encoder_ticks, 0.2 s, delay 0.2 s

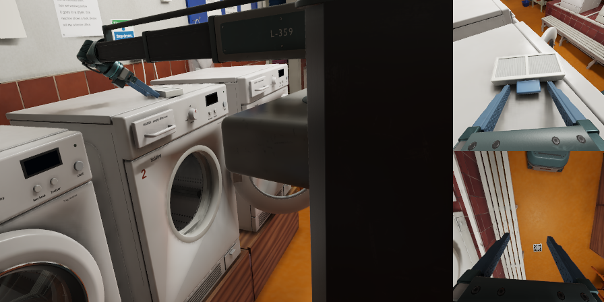R joints 0 153 190 0 -90 0, 793 -169 1109, 0 0 -100, 0 100 0, 80. L joints 87 214 230 48 -98 83, 262 974 1188, 73 -17 -66, -23 -97 0, 80. Torso joints 858. Camera -489 -33 1344, 71 63 -31, 64 -76 -10
2048,153,190,2048,1023,2048,80,3043,214,230,2593,935,2991,80,858

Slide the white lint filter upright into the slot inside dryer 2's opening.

2048,153,190,2048,1023,2048,80,3043,214,229,2593,937,2987,25,858
